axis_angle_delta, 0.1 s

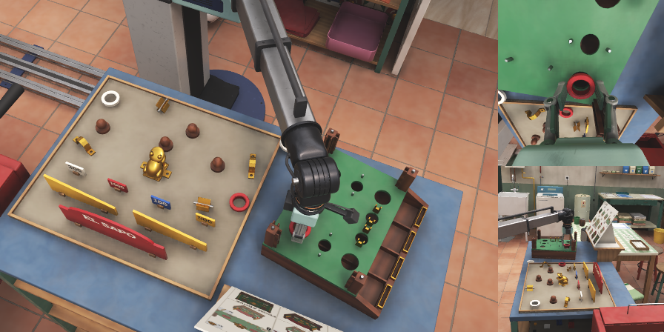R 540 -724 107, 0 0 -100, 11 -99 0, 48. Base. Camera 562 -1203 1147, -16 48 -86, 93 37 4

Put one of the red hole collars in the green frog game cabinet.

position: 0.0 0.0 -0.2; gripper: 3.7
